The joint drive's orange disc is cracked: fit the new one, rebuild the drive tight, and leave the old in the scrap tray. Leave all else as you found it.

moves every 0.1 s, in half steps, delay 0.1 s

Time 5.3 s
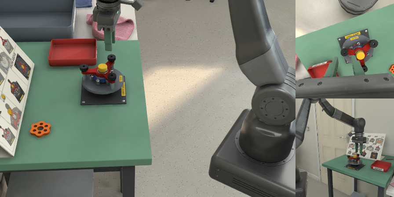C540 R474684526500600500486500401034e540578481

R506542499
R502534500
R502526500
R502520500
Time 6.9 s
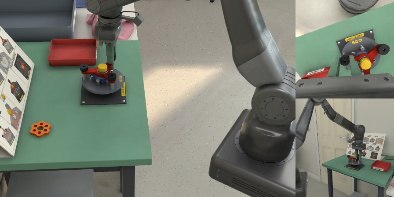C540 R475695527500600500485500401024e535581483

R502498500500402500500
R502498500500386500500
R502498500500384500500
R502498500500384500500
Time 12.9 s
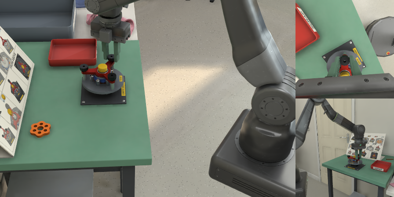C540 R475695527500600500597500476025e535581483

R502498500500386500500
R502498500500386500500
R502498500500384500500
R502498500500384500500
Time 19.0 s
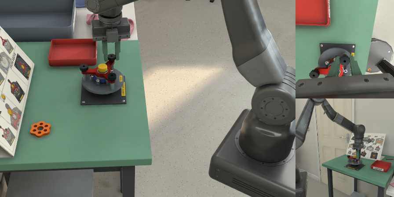C540 R475695526500600500595500531025e535581483

R502498500500386500500
R502498500500386500500
R502498500500384500500
R502498500500384500500
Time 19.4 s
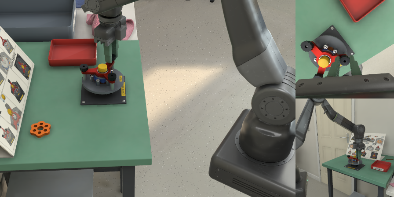C540 R475695527500600500536500593025e535581483

R502498500500386500500
R502498500500386500500
R502498500500384500500
R502498500500384500500
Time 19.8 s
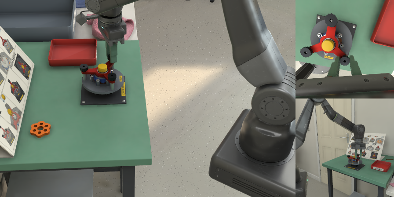C540 R475695527500600500451500587025e535581483

R502498498500386500500
R502498498500386500500
R502498498500384500500
R502498500500384500500
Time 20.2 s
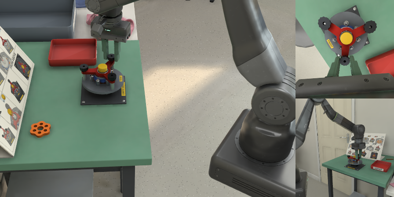C540 R475695527500600500400500506025e535581483

R502498500500384500510
R502498500500386498506
R502498498500402498500
R502498498500482500500
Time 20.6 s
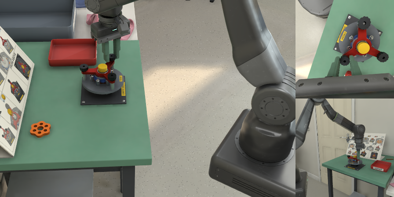C540 R475695527500600500423500436031e535581483

R502498500500570500500
R502498500500608500500
R502500500500616500500
R502500500500616500500
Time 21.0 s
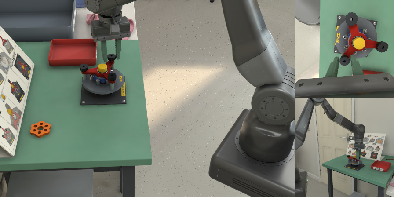C540 R475695526500600500402500480031e535581483

R502498500500616500500
R502498500502614500500
R502498500502614500500
R502498498500616500500
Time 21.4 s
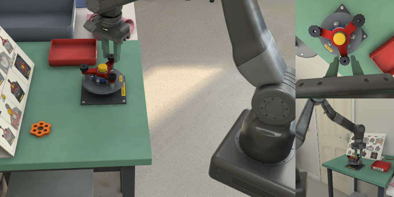C540 R475695527500600500430500571031e535581483

R502498500500616500500
R502498500500614500500
R502500500500614500500
R502500500500616500500
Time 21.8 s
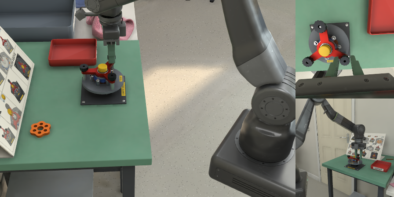C540 R475695527500600500500500600031e535581483

R502498500500616500500
R502498498500614500500
R502498498500614500500
R502500500500616500500
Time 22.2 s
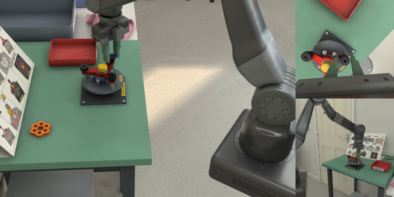C540 R475695526501600500577500563031e535581483

R502500500500616502500
R502498500500614502500
R502498500500614500500
R500498500500616500500
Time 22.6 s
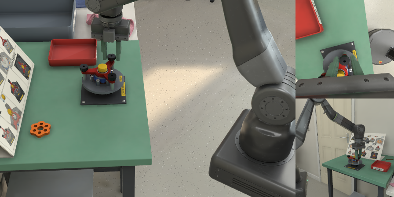C540 R475695526500600500598500480031e535581483

R502498500500616500500
R502498500500614500500
R502500500500614500500
R502500498500614500500
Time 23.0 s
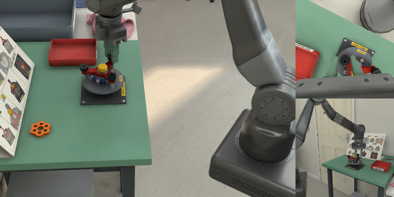C540 R475695527500600500547500412031e535581483

R502498498500608500489
R502498500500566500500
R502498500500522500500
hold
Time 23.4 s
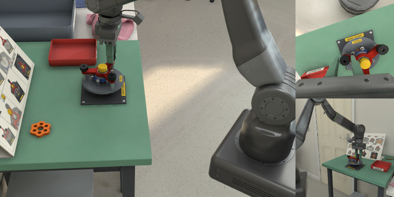C540 R475695527500600499486499401025e535581483

hold
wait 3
R502498500500450500500
R502498500500402500500
R502498500500386500500
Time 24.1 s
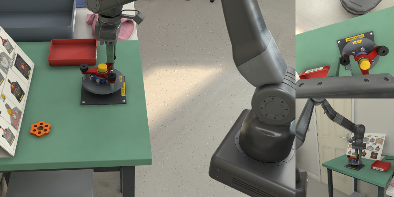C540 R475695527500600500512499401025e535581483

R502498500500386500500
R502498500500386500500
R502498500500384502500
R502498500500384502500
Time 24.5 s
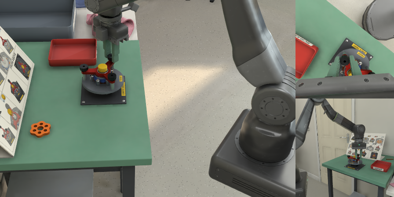C540 R475695527501600500578499437025e535581483

R502498500500386500500
R502498500500386500500
R502498500500384500500
R502498500500384500500
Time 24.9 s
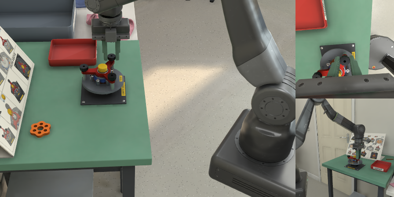C540 R475695527500600500598500520025e535581483

R502498500500384500500
R502498500500384500500
R502498500500386500500
R502498500500386500500
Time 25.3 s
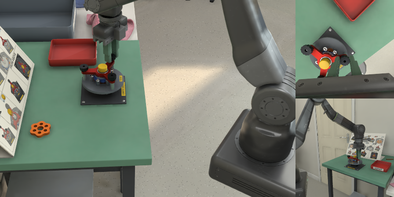C540 R475695527500600500546500589025e535581483

R502498500500384500500
R502498500500384500500
R502498500500386500500
R502498500500386500500
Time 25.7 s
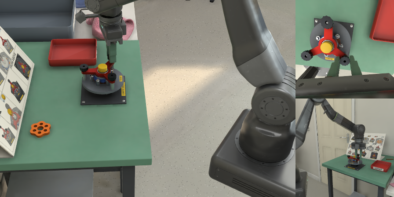C540 R475695527500600500460500592025e535581483

R502498500500384500500
R502498500500384500500
R502498500500386500500
R502498500500386500500
